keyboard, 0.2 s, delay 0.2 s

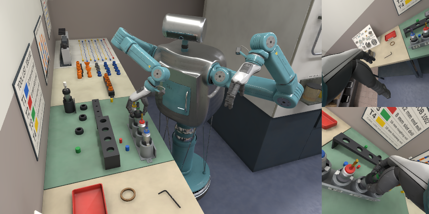R -87 617 946, 0 100 -1, -100 0 -7, 34, tips 16 21 124, 24 71 126, 6 70 125. L 296 423 768, 0 100 0, 65 0 76, 96, tips 15 12 123, 21 -106 124, 4 -106 125. Base. Camera 1604, 2 52 85, 100 -4 0

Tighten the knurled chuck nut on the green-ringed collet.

R> q7 x1 thumb -2 -15 3 index 1 9 2 middle 0 7 2
